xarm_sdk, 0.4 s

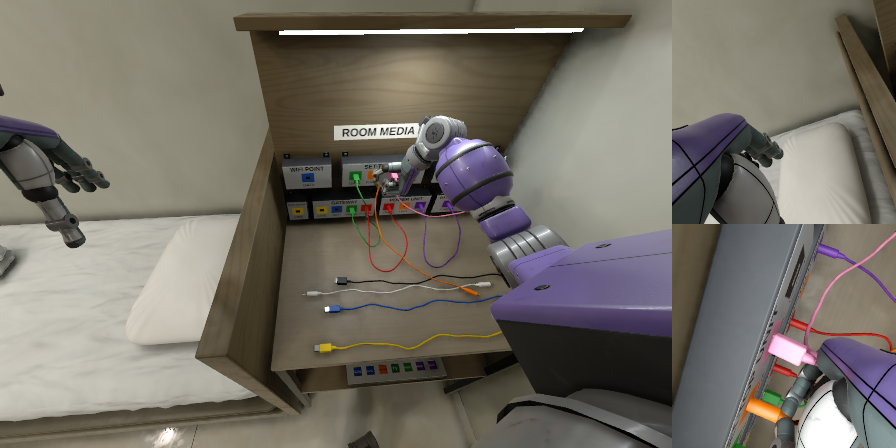R 560 -371 994, 61 69 -40, -17 -39 -91, 0, tips 18 37 105, 19 52 107, 6 45 62, -11 43 56. L 468 152 1187, 0 0 -100, -100 0 0, 96, tips 15 12 123, 21 -106 124, 4 -106 125, -13 -107 122. Base. Head -27 46. Camera 131 -37 1376, 62 -31 -72, -45 -89 0
right.set_servo_cartesian([560.5, -371.2, 994.0, -114.0, -7.0, -38.4])
right.set_gripper_position(0)
right.move_thumb(17.9, 36.9, 105.1)
right.move_index(19.1, 52.4, 107.5)
right.move_middle(6.4, 45.0, 62.3)
right.move_ring(-10.7, 42.8, 55.9)
left.set_servo_cartesian([468.4, 152.2, 1186.9, -180.0, -0.1, -90.0])
left.set_gripper_position(850)
left.move_thumb(15.1, 12.0, 123.1)
left.move_index(21.1, -105.7, 124.2)
left.move_middle(4.0, -106.2, 125.3)
left.move_ring(-12.5, -106.9, 121.5)
base.move(0.0, 0.0, 0.0)
head.move(-26.8, 45.8)

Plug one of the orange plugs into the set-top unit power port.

right.set_servo_cartesian([561.3, -371.7, 994.0, -114.0, -7.1, -38.3])
right.set_gripper_position(92)
right.move_thumb(17.8, 29.2, 107.1)
right.move_index(17.2, 66.4, 107.4)
right.move_middle(6.4, 43.0, 73.5)
right.move_ring(-10.2, 40.2, 64.9)
left.set_servo_cartesian([468.2, 152.5, 1187.4, -179.9, -0.1, -90.0])
